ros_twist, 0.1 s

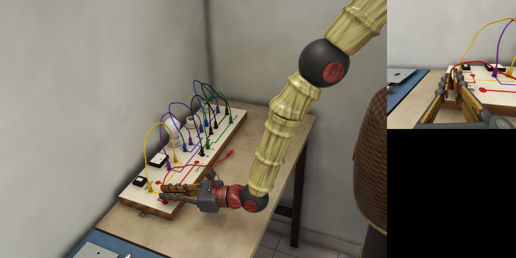R 689 310 73, 97 14 -17, 15 -99 0, 9. Base. Camera 145 1004 878, 43 -71 -55, -88 -46 -9

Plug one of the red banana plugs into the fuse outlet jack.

twist: {linear: {x: 0.000, y: 0.000, z: 0.000}, angular: {x: 0.00, y: 0.00, z: 0.00}}
gripper: {position: 0.007}
cmd_vel: {linear: {x: 0.000, y: 0.000}, angular: {z: 0.00}}
